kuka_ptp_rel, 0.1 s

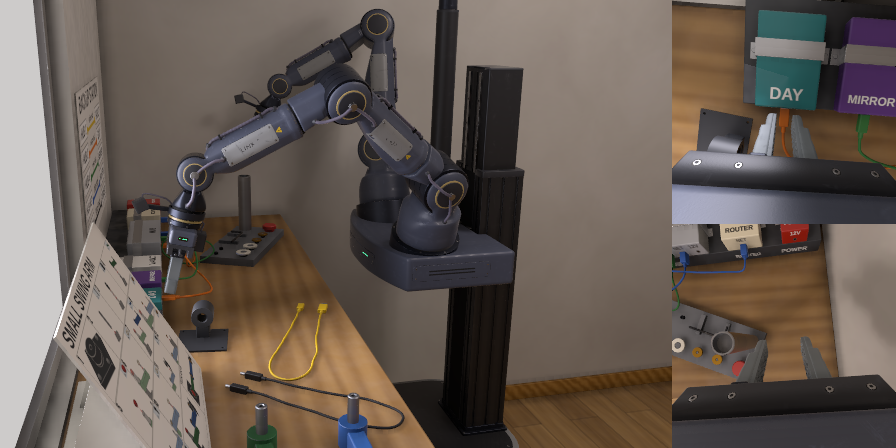R joints 30 -3 14 118 -18 35 -7, 416 -340 199, 44 -1 -90, -2 -100 0, 40. L joints 9 48 2 69 -27 49 4, 641 311 76, 25 3 -97, -1 -100 -4, 18. Torso joints 429. Base. Camera 646 1603 548, -24 -93 -27, -97 24 1

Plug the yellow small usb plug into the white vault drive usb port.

R: PTP_REL {A1 0.00, A2 0.00, A3 0.00, A4 -0.05, A5 0.03, A6 0.05, A7 -0.03}
L: PTP_REL {A1 0.62, A2 -2.82, A3 1.15, A4 2.54, A5 0.00, A6 0.35, A7 -2.25}
L: GRIP(27.0)
